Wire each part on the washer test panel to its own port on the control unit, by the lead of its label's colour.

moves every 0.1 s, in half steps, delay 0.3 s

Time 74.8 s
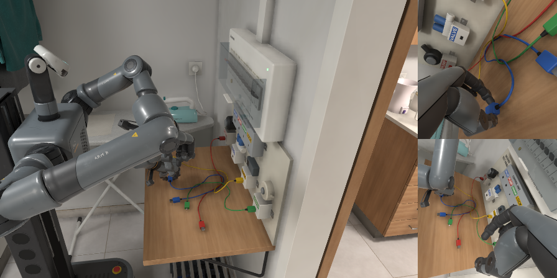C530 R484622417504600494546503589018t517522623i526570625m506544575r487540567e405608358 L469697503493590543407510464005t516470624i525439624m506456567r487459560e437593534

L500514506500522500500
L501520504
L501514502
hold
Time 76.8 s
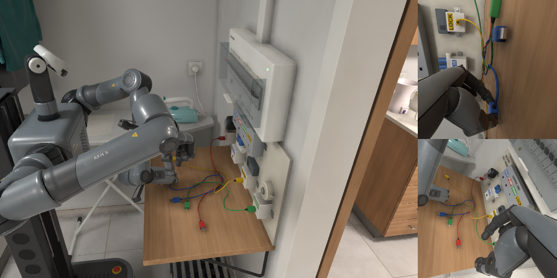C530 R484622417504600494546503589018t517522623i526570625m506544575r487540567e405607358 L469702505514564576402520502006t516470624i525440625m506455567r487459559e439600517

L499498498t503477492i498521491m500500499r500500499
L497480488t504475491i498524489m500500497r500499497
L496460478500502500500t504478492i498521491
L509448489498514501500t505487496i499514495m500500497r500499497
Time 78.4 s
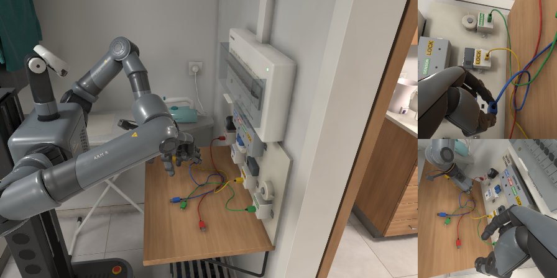C530 R484622417504600494546503589018t517522623i526570625m506544575r487540567e405608358 L498678511557569545423525558003t514467623i525440625m506455564r486457557e424578545

L564476522493536498500e485562597
L561488518494534500500e493578587
L556498516494530500500e503576563
L536502511495518497500e505546532
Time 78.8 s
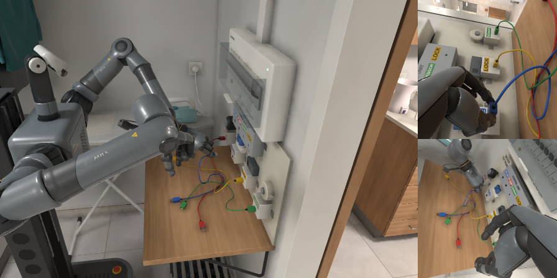C530 R484622418504600494546503589018t517522623i526570625m506544575r487540567e405607358 L512672515567570525442529576003t514467623i525440625m506455564r486457557e419584566

Le501518512
Lt507479493i498522490
Lt507487496i499515494m500500499
Lt507490498i499512496
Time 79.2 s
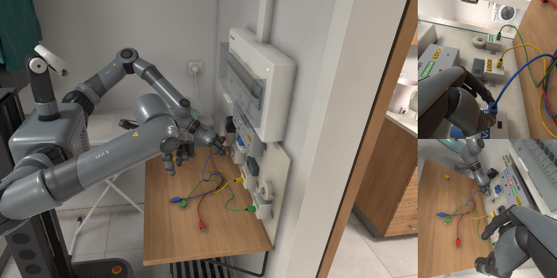C530 R484622418504600494546504589018t517522623i526570625m506544575r487540567e405608358 L522672519571570511456531584003t514467623i525440625m506455564r486457557e419597578

hold
Lt504489497
L502500499
hold
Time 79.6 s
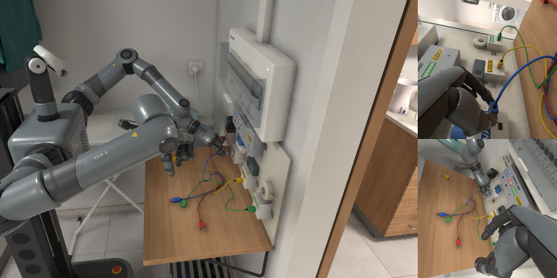C530 R484622417504600494546503589018t517522623i526570625m506544575r487540567e405608358 L522672518571569511456532584005t517469623i525440625m506455563r486457557e419597579

hold
hold
L507516509510512499500
L513530517520524497500
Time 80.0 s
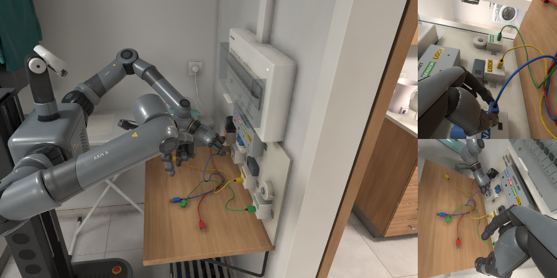C530 R484622417504600494546503589018t517522623i526570625m506544575r487540567e405608358 L522672518571569511456532584005t518469623i525440625m506455563r486457557e419598579

L516534520520526497500t502487496i499513495m500500501
L515528519517522495500t502484495i499516494
L509518510512514497500t502486496i499514495
Lt502488497i499512496
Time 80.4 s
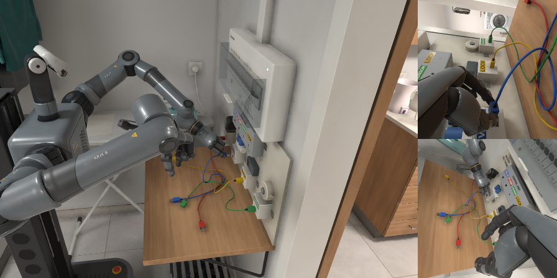C530 R484622417504600494546503589018t517522623i526570625m506544575r487540567e405608358 L524676520573567509467524591005t518469623i525440625m506455563r486457557e420600579

hold
hold
hold
hold
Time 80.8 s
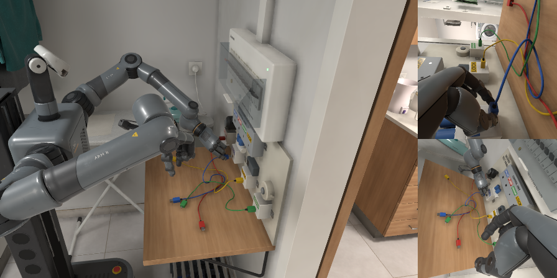C530 R484622417504600494546503589018t517522623i526570625m506544575r487540567e405608358 L526679522575566507475518595005t517469623i525440625m506455564r486457557e422602579

L502498501494496500500
L505496503491492498500
L505498503493494498500
L504500501
L507500502
